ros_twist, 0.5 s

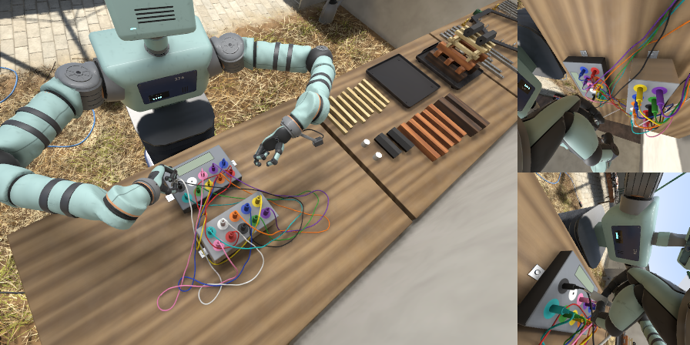R 475 -94 946, 11 60 -79, -96 28 8, 1, tips 15 29 89, 16 47 91, 6 38 53. L 564 116 1030, 63 -77 -10, 60 40 70, 11, tips 14 -23 90, 14 -56 92, 5 -37 62. Base. Camera 796 -108 1584, -35 33 -88, 47 87 14

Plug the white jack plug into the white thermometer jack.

right_twist: {linear: {x: -0.052, y: 0.087, z: -0.082}, angular: {x: 0.61, y: -0.28, z: 0.16}}
right_gripper: {position: 0.000}
right_thumb: {thumb_x: 0.000, thumb_y: 0.000, thumb_z: 0.000}
right_index: {index_x: 0.000, index_y: 0.000, index_z: 0.000}
right_middle: {middle_x: 0.000, middle_y: 0.000, middle_z: 0.000}
left_twist: {linear: {x: 0.000, y: -0.001, z: 0.000}, angular: {x: 0.00, y: 0.00, z: 0.00}}
left_gripper: {position: 0.011}
left_thumb: {thumb_x: 0.000, thumb_y: 0.000, thumb_z: 0.000}
left_index: {index_x: 0.000, index_y: 0.000, index_z: 0.000}
left_middle: {middle_x: 0.000, middle_y: 0.000, middle_z: 0.000}
cmd_vel: {linear: {x: 0.000, y: 0.000}, angular: {z: 0.000}}
